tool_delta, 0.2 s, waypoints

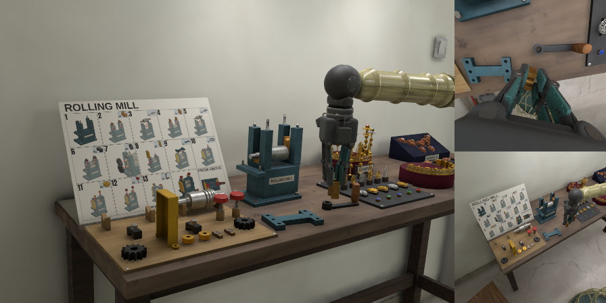R 279 303 1127, 0 100 0, 100 0 10, 18. Base. Camera 400, 1 22 98, 100 -4 0

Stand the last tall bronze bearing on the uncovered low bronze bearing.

R521473460500500491482 B500500500
